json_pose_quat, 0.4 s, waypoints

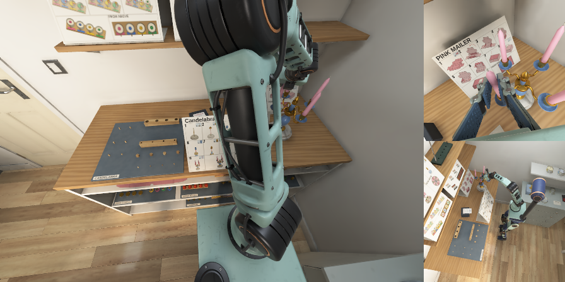R 561 -281 354, 65 -37 -66, -47 -88 4, 15. Base. Head -7 53. Camera -6 126 716, 60 -7 -80, -11 -99 0
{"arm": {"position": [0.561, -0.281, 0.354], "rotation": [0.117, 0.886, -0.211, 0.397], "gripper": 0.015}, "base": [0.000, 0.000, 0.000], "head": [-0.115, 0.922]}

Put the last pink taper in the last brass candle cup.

{"arm": {"position": [0.561, -0.283, 0.341], "rotation": [0.114, 0.886, -0.211, 0.397], "gripper": 0.008}}
